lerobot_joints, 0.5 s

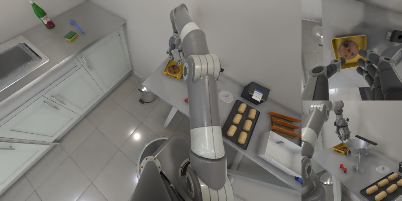R joints -52 60 -2 41 -37 102 95, 544 540 970, 4 -15 -99, 26 -95 15, 34, tips 0 -31 176, 30 28 178, 0 27 178, -30 27 178. Torso joints 729. Camera -19 202 1576, 29 32 -90, 74 -67 0
{"j1.pos": -51.6, "j2.pos": 59.7, "j3.pos": -1.9, "j4.pos": 40.9, "j5.pos": -37.3, "j6.pos": 101.7, "j7.pos": 94.6, "grip.pos": 23, "thumb_x.pos": 0.0, "thumb_y.pos": -30.6, "thumb_z.pos": 176.0, "index_x.pos": 30.3, "index_y.pos": 27.6, "index_z.pos": 178.2, "middle_x.pos": 0.0, "middle_y.pos": 27.0, "middle_z.pos": 178.2, "ring_x.pos": -30.3, "ring_y.pos": 26.7, "ring_z.pos": 178.2, "t1.pos": 729.4}

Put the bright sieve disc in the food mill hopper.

{"j1.pos": -47.0, "j2.pos": 46.5, "j3.pos": -3.6, "j4.pos": 53.2, "j5.pos": -36.4, "j6.pos": 102.2, "j7.pos": 91.5, "grip.pos": 22, "thumb_x.pos": 0.0, "thumb_y.pos": -30.6, "thumb_z.pos": 175.8, "index_x.pos": 30.3, "index_y.pos": 27.7, "index_z.pos": 178.2, "middle_x.pos": 0.0, "middle_y.pos": 27.2, "middle_z.pos": 178.1, "ring_x.pos": -30.3, "ring_y.pos": 27.0, "ring_z.pos": 178.2, "t1.pos": 729.3}
